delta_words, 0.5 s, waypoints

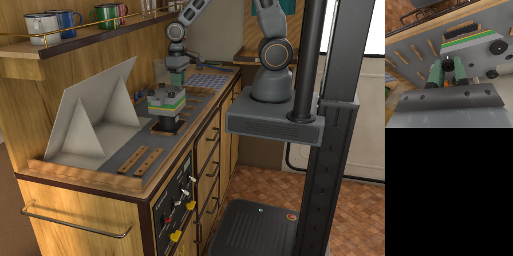R -61 352 1138, -1 100 0, -42 0 -91, 24. Base. Camera 1341, -1 44 90, 100 2 0

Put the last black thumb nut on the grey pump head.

R right 2 down 2 away 3 tipaway 0 close 6 B500500500
